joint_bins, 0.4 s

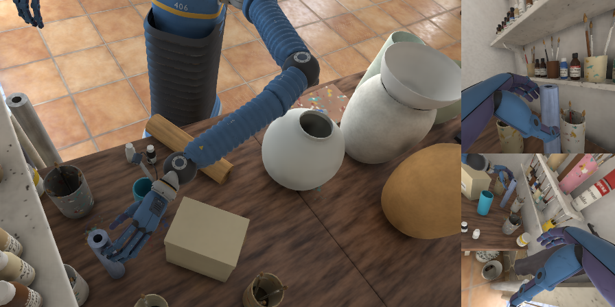R joints 120 55 -75 121 -95 97 -115, 592 -226 1206, 0 0 -100, 100 0 0, 116, tips 15 -27 139, 23 111 142, 6 111 142, -11 111 137. L joints 104 33 -106 71 16 -19 129, 1092 133 997, 54 -59 -59, -83 -30 -47, 76, tips 16 5 142, 23 -86 142, 6 -86 142, -10 -87 137. Torso joints 262. Camera 1305 359 1780, -57 -1 -82, -21 97 14

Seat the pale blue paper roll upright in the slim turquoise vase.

128 128 128 128 128 128 128 255 128 128 128 128 128 128 128 128 128 128 128 128 125 118 130 115 130 130 126 117 128 124 129 128 139 128 128 140 128 128 139 128 128
